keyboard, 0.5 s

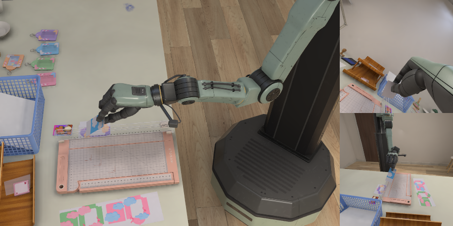R -185 1002 840, -70 71 -8, -71 -70 -8, 0, tips 19 48 149, 22 66 151, 8 53 80, -13 50 71. Camera 1173, 1 76 65, 100 -1 0

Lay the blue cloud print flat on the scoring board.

> a20 f75 s25
